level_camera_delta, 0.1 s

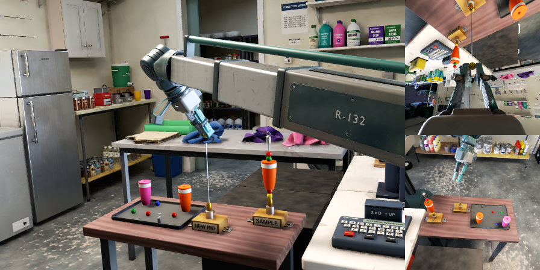R 0 167 1083, 48 82 32, -55 0 83, 14. Camera 1229, -1 16 99, 100 5 0

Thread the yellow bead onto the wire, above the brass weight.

R500508500500500500496
